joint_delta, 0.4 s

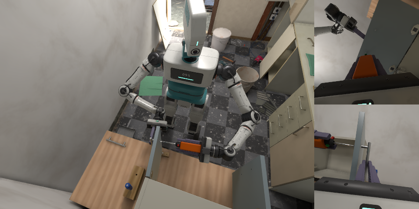R joints 55 37 -95 112 -56 -77 -73, 568 -88 259, 95 14 27, 15 -99 0, 11. L joints 54 42 -49 80 -35 58 131, 560 66 324, 12 -99 -1, 86 11 -51, 42. Torso joints 396. Base. Camera 877 104 1187, -51 -23 -83, -32 94 -6

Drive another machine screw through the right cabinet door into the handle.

R506498491511502535503489 L503478494504499492498490 B500500500
